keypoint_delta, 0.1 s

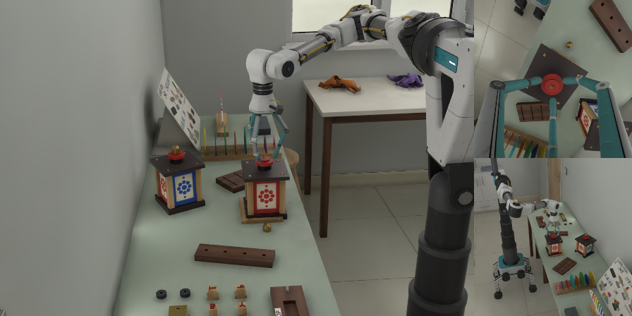R 64 674 1558, 0 100 0, -100 0 -6, 51, tips 0 -34 198, 27 15 198, -27 16 198. Base. Camera 872, -1 40 92, 100 3 0

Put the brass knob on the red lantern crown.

R497468466504501505496501495t500499501i504502501m497502501 B500500500
